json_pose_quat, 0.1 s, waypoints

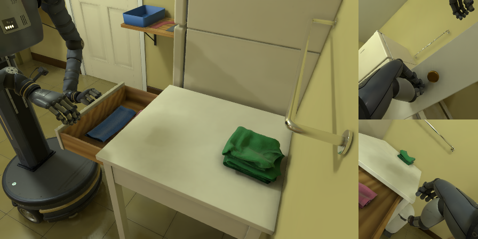R 469 -184 884, 44 1 -90, 90 3 44, 51, tips 15 14 125, 21 80 125, 4 80 125, -13 80 122, -28 83 110. L 347 109 720, 93 -8 -37, -37 3 -93, 0, tips 13 -38 124, 21 -46 124, 4 -48 124, -12 -51 122, -27 -53 110. Base. Camera 1050 -684 1422, -27 74 -61, 93 36 4
{"right": {"position": [0.469, -0.184, 0.884], "rotation": [0.159, 0.679, 0.698, 0.163], "gripper": 0.051, "thumb": [0.015, 0.014, 0.125], "index": [0.021, 0.080, 0.125], "middle": [0.004, 0.080, 0.125], "ring": [-0.013, 0.080, 0.122], "little": [-0.028, 0.083, 0.110]}, "left": {"position": [0.347, 0.109, 0.720], "rotation": [0.380, -0.560, 0.608, -0.414], "gripper": 0.000, "thumb": [0.013, -0.038, 0.124], "index": [0.021, -0.046, 0.124], "middle": [0.004, -0.048, 0.124], "ring": [-0.012, -0.051, 0.122], "little": [-0.027, -0.053, 0.110]}, "base": [0.000, 0.000, 0.000]}

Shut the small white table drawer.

{"right": {"position": [0.470, -0.185, 0.882], "rotation": [0.158, 0.679, 0.699, 0.162], "middle": [0.004, 0.079, 0.125]}, "left": {"position": [0.364, 0.109, 0.719], "rotation": [0.375, -0.565, 0.613, -0.405], "thumb": [0.014, -0.043, 0.122], "index": [0.022, -0.050, 0.125], "middle": [0.004, -0.049, 0.125]}}
